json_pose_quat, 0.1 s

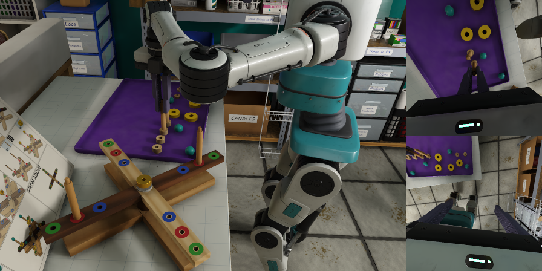R 278 -128 347, 0 0 -100, 0 -100 0, 128. L 440 243 96, 0 0 -100, -100 -1 0, 13. Base. Camera 102 991 568, 22 -79 -57, -95 -29 3
{"right": {"position": [0.278, -0.128, 0.347], "rotation": [0.001, -1.000, 0.000, 0.000], "gripper": 0.128}, "left": {"position": [0.440, 0.243, 0.096], "rotation": [0.000, -0.709, 0.705, 0.001], "gripper": 0.013}, "base": [0.000, 0.000, 0.000]}

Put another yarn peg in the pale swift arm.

{"left": {"position": [0.440, 0.243, 0.099], "gripper": 0.001}}
